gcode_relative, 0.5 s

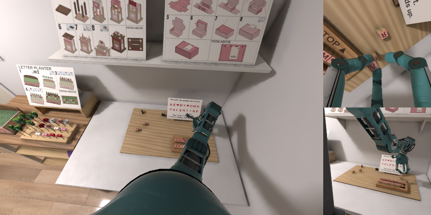R 561 -220 105, 22 -23 -95, 40 -87 30, 25, tips 0 -18 152, 22 13 152, -17 10 153. Base. Camera 107 7 844, 64 6 -76, 9 -100 0

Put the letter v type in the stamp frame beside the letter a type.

G91 G1 X-66.3 Y-15.6 Z8.3 A9.9 B4.2 C-52.2 S10.0
